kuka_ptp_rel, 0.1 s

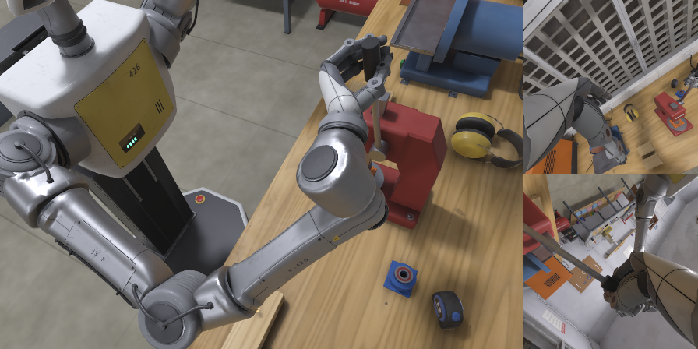R joints 69 26 -34 80 -45 54 23, 611 137 1336, 40 90 17, -90 42 -12, 0, tips 18 47 131, 23 58 134, 6 51 131, -12 54 130. L joints -32 142 84 67 110 -101 25, 524 399 1549, 0 0 -100, -100 0 0, 104, tips 9 10 133, 25 -112 135, 6 -113 135, -11 -113 131. Torso joints 721. Camera 687 -330 1714, -32 44 -84, 88 47 -9

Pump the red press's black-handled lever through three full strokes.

R: PTP_REL {A1 0.09, A2 -0.10, A3 -0.02, A4 -0.32, A5 0.17, A6 0.26, A7 -0.07}
R: SET_thumb({thumb_x -1.0, thumb_y -1.3, thumb_z 0.4})
